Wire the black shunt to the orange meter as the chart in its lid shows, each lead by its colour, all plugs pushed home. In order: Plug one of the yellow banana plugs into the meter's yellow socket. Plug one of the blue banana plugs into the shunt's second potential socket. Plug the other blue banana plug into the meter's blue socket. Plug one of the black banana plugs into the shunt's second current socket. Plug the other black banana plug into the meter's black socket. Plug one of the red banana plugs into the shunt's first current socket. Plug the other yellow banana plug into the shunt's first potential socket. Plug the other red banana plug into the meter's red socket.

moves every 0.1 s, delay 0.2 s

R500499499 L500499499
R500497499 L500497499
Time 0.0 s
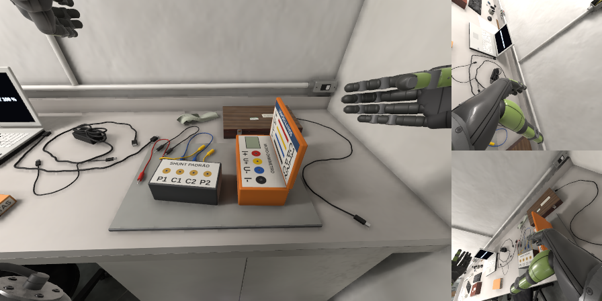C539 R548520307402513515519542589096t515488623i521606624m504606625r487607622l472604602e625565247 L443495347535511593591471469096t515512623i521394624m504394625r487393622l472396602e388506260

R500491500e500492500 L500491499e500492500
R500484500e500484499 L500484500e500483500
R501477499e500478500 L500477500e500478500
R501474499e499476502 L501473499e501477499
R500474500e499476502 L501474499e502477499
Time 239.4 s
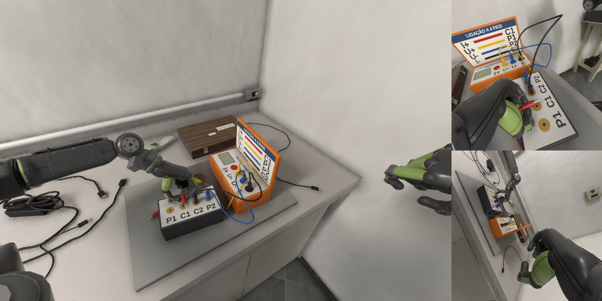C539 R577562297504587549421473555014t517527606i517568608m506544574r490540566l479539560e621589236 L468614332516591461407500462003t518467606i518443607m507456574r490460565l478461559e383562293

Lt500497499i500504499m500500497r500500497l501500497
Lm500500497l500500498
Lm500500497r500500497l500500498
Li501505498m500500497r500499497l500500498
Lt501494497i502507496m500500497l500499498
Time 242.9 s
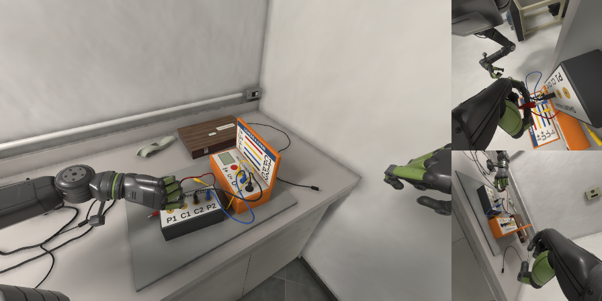C539 R577562297504587549421473555014t517527606i517568608m506544574r490540566l479539560e621590236 L470594328562537569425505566001t517466607i524445608m507455563r490457556l478458551e371560261

Lt504489494
hold
hold
hold
Li497512492
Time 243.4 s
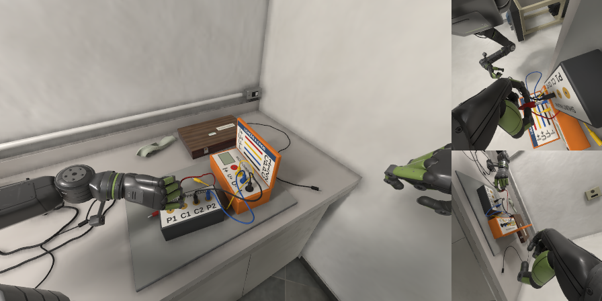C539 R577562297504587549421473555014t517527606i517568608m506544574r490540566l479539560e621590236 L470594328562538569425505566001t518466607i524445608m507455563r490457556l478458551e371560261

hold
hold
Lt504489495i500511493
hold
Li501510494
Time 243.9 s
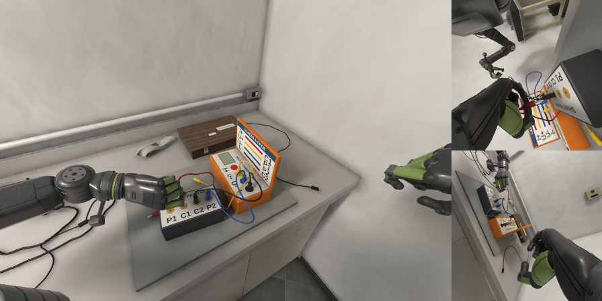C539 R577562297504587549421473555014t517527606i517568608m506544574r490540566l479539560e621590236 L470594328562538569425505566001t519466606i521444608m507455563r490457556l478458551e371560261

hold
hold
hold
Lt499491496i502509494
Lt499493497i502508495
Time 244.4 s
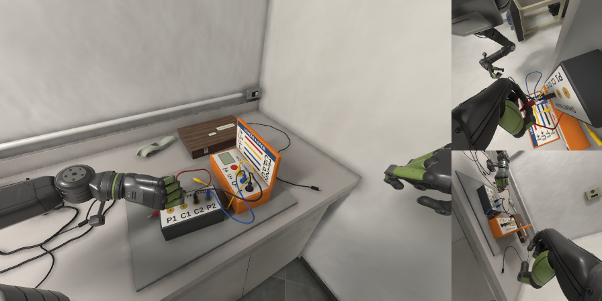C539 R577562297504587549421473555014t517527606i517568608m506544574r490540566l479539560e621590236 L470594328562538569425505566001t522465606i518444608m507455563r490457556l478458551e371560261

Lt499494498i502507496
Lt499495498i501506496
hold
hold
Lt500495498i501505497
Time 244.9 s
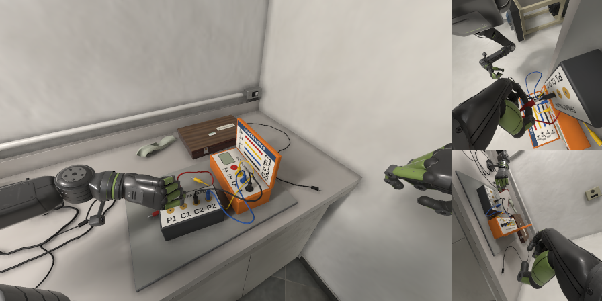C539 R577562297504587549421473555014t517527606i517568608m506544574r490540566l479539560e621590236 L470594328562538569425505566001t520466606i519444608m507455563r490457556l478458551e371560261

hold
Lt500496498
hold
L500499499501500501500t499496498
L501502499503501502500
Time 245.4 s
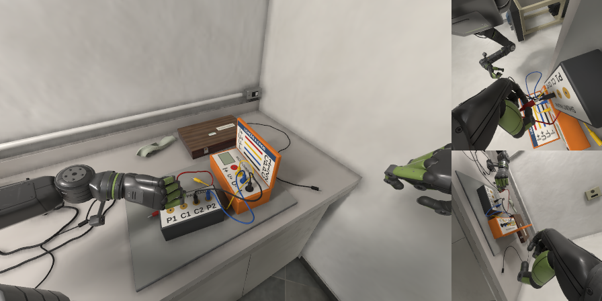C539 R577562297504587549421473555014t517527606i517568608m506544574r490540566l479539560e621590236 L470594328562538569425505566002t520466606i519444608m507455563r490457556l478458551e371560261

L501506499505502503500
L502510499507504505500e501505504
L502513499508504506500
L502514499507503504500
L501514498504502503500
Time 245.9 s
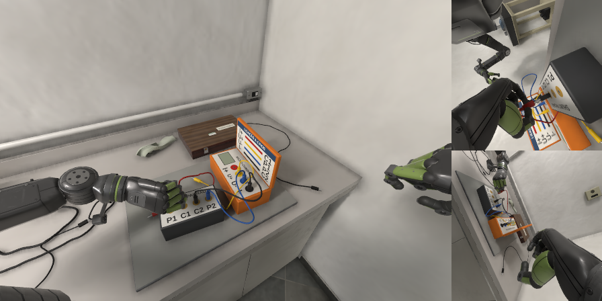C539 R577562297504587549421473555014t517527606i517568608m506544574r490540566l479539560e621589236 L471597328563535569428495569002t519466606i519444608m507455563r490457556l478458551e371561262

L501511499
L500507499
L500503499
hold
hold
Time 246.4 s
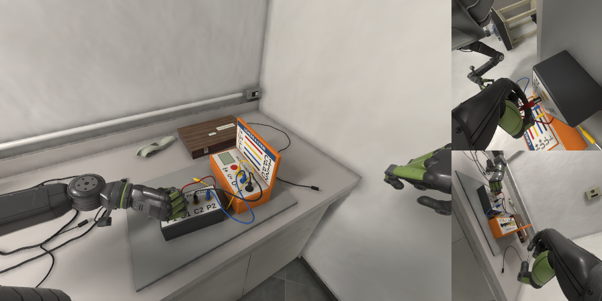C539 R577562297504587549421473555014t517527606i517568608m506544574r490540566l479539560e621589236 L471604328563534570429489570002t519466606i519444608m507455563r490457556l478458551e371561265

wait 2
L501501498
L502502498
L502502499
L501502499
L500502499
L500502499
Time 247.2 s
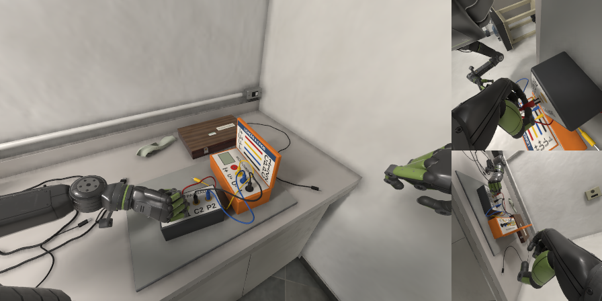C539 R577562297504587549421473555014t517527606i517568608m506544574r490540566l479539560e621589236 L472605328563534570429489570002t519466606i519444608m507455563r490457556l478458551e372561265

hold
hold
hold
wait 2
L500500499499500499500t500493497i501507495m500501502r500501501l501501501
L500502500498500498500t501489495i502511493m500501501
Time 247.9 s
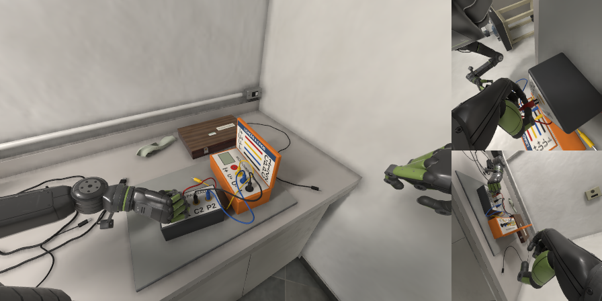C539 R577562297504587549421473555014t517527606i517568608m506544574r490540566l479539560e621589236 L472606328563534570429489570002t519466606i519444608m507455563r490457556l478458551e372561266

L499504501497500498500l501500500
L499505501497500498500t502488495i503512493r500499499
L500505500497500499500t502486493i503514491m500499499
L500505500t503484492i504516490
L500506500t503482490i504518488
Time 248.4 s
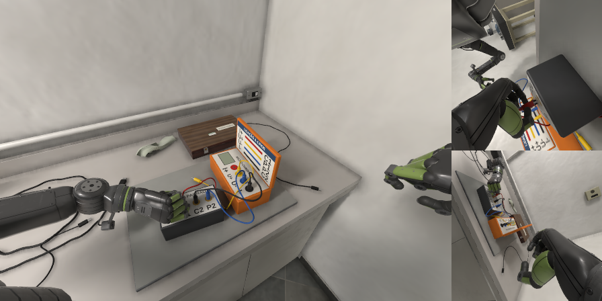C539 R577562298504587549421473555014t517527606i517568608m506544574r490540566l479539560e621589236 L471607328564535568429493570001t518465606i519444607m507456564r490458557l478459552e372562267

L500507500t504480489i505519486
L500508500500500500500t504478487i505521484
L500509500
L500510500t504478486i505521485
L500511500
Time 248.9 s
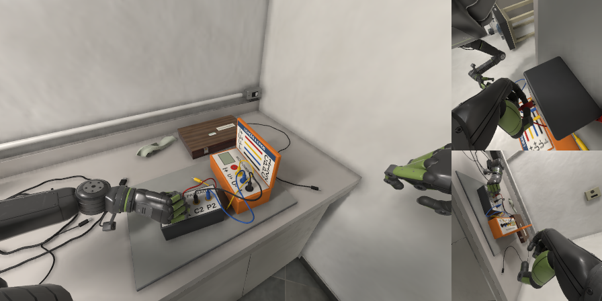C539 R577562298504587549421473555014t517527606i517568608m506544574r490540566l479539560e621590237 L471609329564535568429495570001t516465606i519444607m507455563r490457556l478458551e372564267

L501511500
L501499501
hold
hold
hold
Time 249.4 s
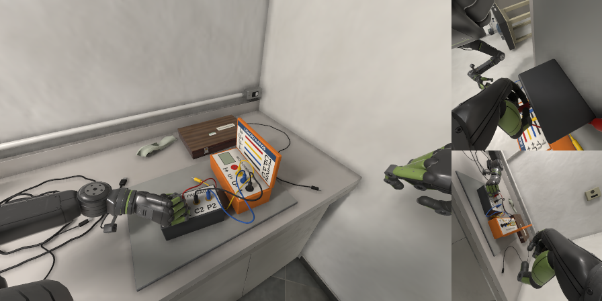C539 R577562298504587549421473555014t517527606i517568608m506544574r490540566l479539560e622590237 L471611329565535568429495570000t514465605i519444608m507455563r490457556l478458551e372566267

L502497500
hold
L501499499500500500500
hold
hold
hold
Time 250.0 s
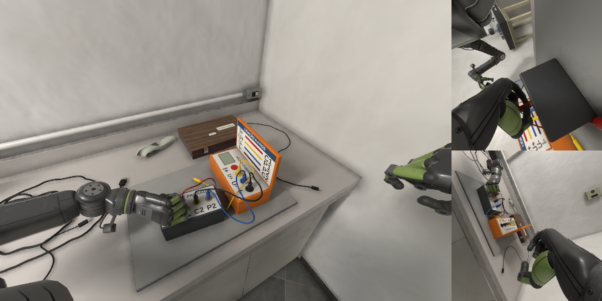C539 R577562297504587549421473555014t517527606i517568608m506544574r490540566l479539560e621589236 L471610328565535568429495570000t516465605i518444608m507455563r490457556l478458551e372566266

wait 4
Lt503479487i505521484
Lt501489495i502511494
Lt500501500i500501500
Lt500503500i500498500
Lt500504500i499496500
L501499500t501506500i499493499m500501503r500502502l500501501
Li499493499m500502507r500501503l501503503
Lt502502501i500497500m500502507r500502507l501502505
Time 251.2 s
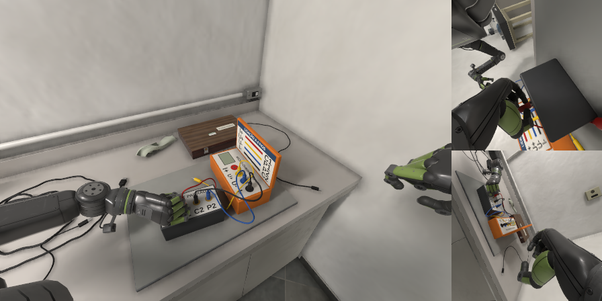C539 R577562297504587549421473555014t517527606i517568608m506544574r490540566l479539560e621589236 L471610328565535568429495570005t516468606i518441609m507455563r490457556l478458551e372566266

Lt501498501m499501507l500501503
L500495499i500501500m499500505r500500504l500500502
L501487499r500500502l500500502
L501483499r500500502
L500483499
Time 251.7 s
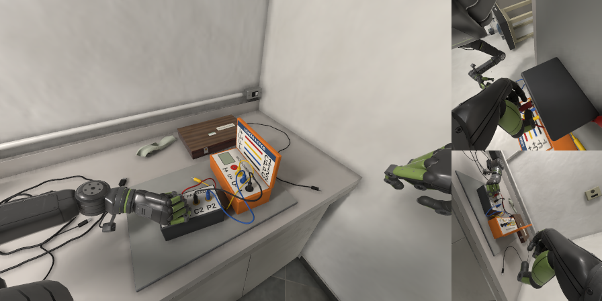C539 R577562297504587549421473555014t517527606i517568608m506544574r490540566l479539560e621589236 L471610328564536568429495570008t517470607i518436608m506457572r490459563l478461556e372566265

L499488499501500500500l501500502
Lr500501501
hold
Lt500499500i500501500l500500501
Lt500495500i501505500
hold
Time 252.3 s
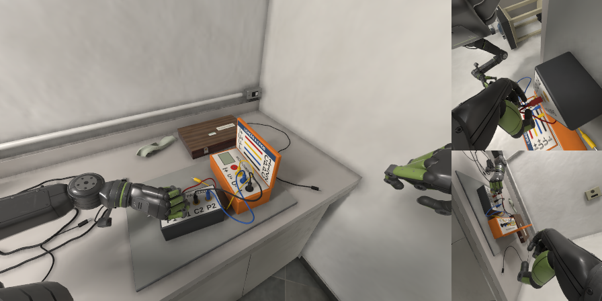C539 R577562298504587549421473555014t517527606i517568608m506544574r490540566l479539560e621589236 L471603328565535568429495570008t517469607i518436608m506457574r490460566l479461559e372566263

Li501505500
Li500505500
Li500505500
Lt500504500i500505500
Li501505499
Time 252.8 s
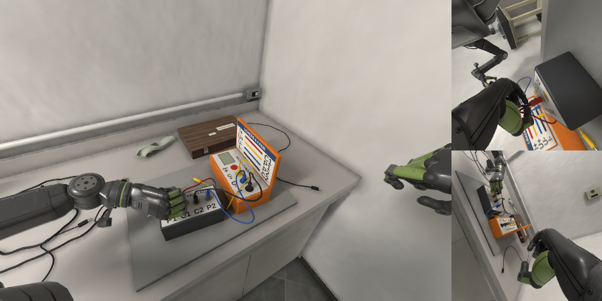C539 R577562297504587549421473555014t517527606i517568608m506544574r490540566l479539560e621589236 L471603328565535568429495570000t517464607i519443608m506457574r490460566l479461560e372566263

Lt501496497i501505497r500500499l500500499
Lt501487494i502510493m500500497r500500497l501500498
L500499500t502481490i503514489l501500497
Lt502484492i503513491m500500497r500500497
Lt502485492i502514491m500500497r500500497l501499497
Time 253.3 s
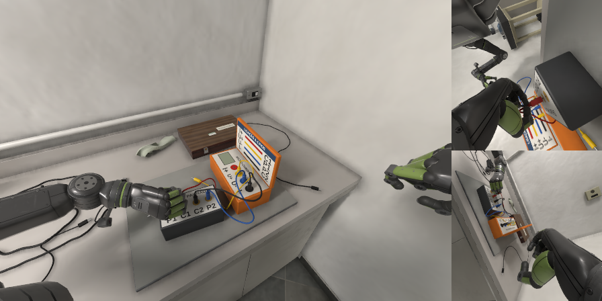C539 R577562297504587549421473555014t517527606i517568608m506544574r490540566l479539560e621589236 L471603328565535568429495570000t518464605i520448607m506457573r490460565l479461559e372566263

L500499499m500500497r500500497
Lm500500497r500500497l500500498
Lt502485491i503515490m500500497r500500497l500500498
Lm500500497l500500498
Lm500500497r500499498l500499498
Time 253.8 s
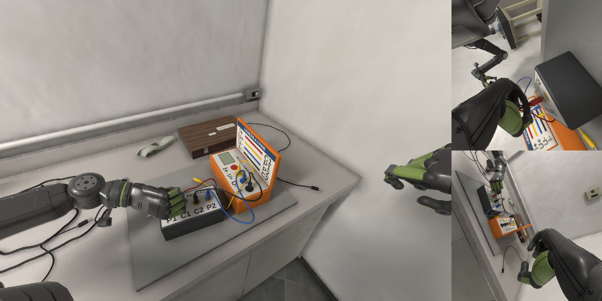C539 R577562298504587549421473555014t517527606i517568608m506544574r490540566l479539560e621589236 L471603328565535568429495570000t518462605i519448607m506457567r490460560l479460554e372566263

L500500499t502484491r500499498
L500502499m500499498l500499499
L500504500r500499499l500499499
L499505500t503483489i504517488m500499499
L499506500t504482488i504518487r499499499l500499499
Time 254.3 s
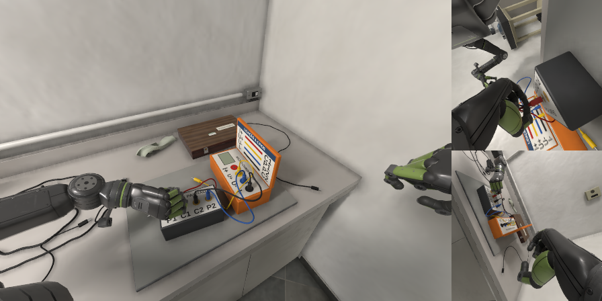C539 R577562298504587549421473555014t517527606i517568608m506544574r490540566l479539560e621590236 L471603328565535568429495570000t517462606i519448608m506456564r490459557l478459552e372566264

L499507500r499499499
L499506500r500498499
L499507499
L499509499
L499510499
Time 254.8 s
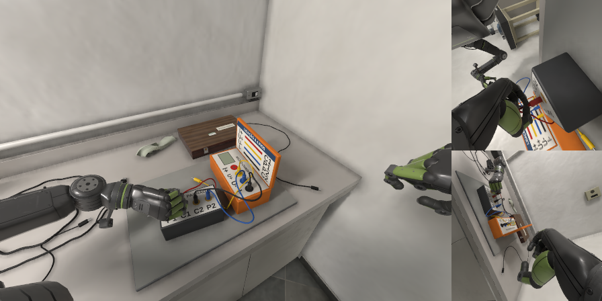C539 R577562298504587549421473555014t517527606i517568608m506544574r490540566l479539560e621590236 L471605329565535568429494570000t517462605i519448608m506455563r490458556l478458551e372566264

L499511499
L499512499
L498514499
L498515499
L500500501499500500500
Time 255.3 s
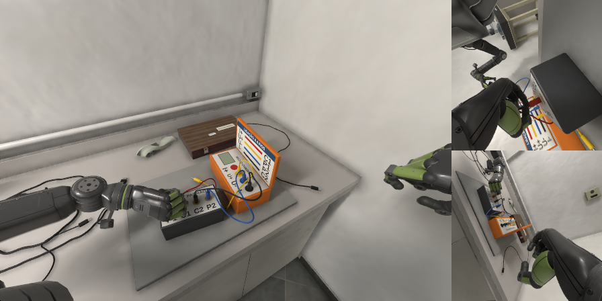C539 R577562298504587549421472555014t517527606i517568608m506544574r490540566l479539560e621590237 L471605329565534568429494570000t515462605i519448608m506455563r490457556l478458551e372566265

L499500501
hold
hold
hold
hold
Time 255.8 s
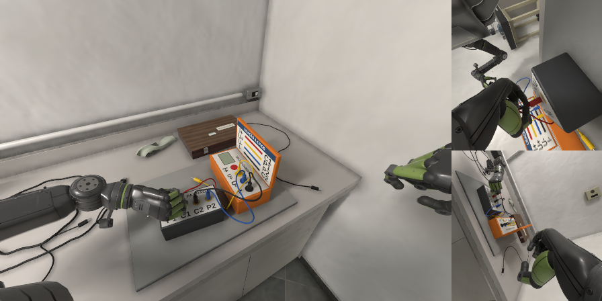C539 R577562298504587549421473555014t517527606i517568608m506544574r490540566l479539560e621589236 L471605329565535568429495570000t515462605i519448608m506455563r490457556l478458551e372566264

L500499500
hold
hold
hold
L500499499
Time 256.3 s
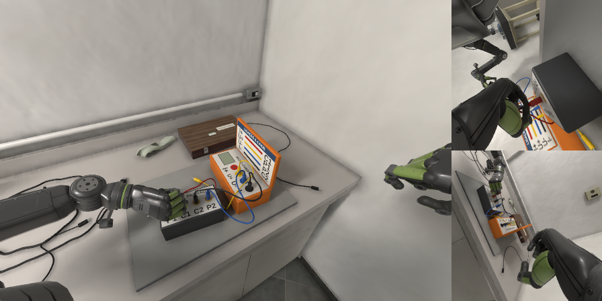C539 R577562298504587549421473555014t517527606i517568608m506544574r490540566l479539560e621589236 L471604328565535568429495570000t516462605i519448608m506455563r490457556l478458551e372566264

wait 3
Lt504481489r499500500
Lt504485491i503513490m500500501r499501501l500501501
Lt503496497i501501496m500502504r500501502l501501504
Lt502507502i499489500m500501506r500502505l500501505
Lt501510501i498486500m500500509r500502509l501502505
Lt501511501i498486501m500500506l500501503
Lt500506500i499494500m500500505
Lt500501500i500499500l500500502
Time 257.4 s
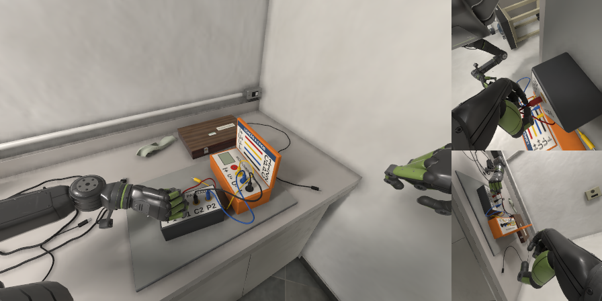C539 R577562297504587549421473555014t517527606i517568608m506544574r490540566l479539560e621589236 L471604328565534568429495570004t518467606i518439607m506457569r490459561l478460556e372566264

hold
L497497498
L493493495499500501500l501500501
L489484492498498501500
L486475490496496500500
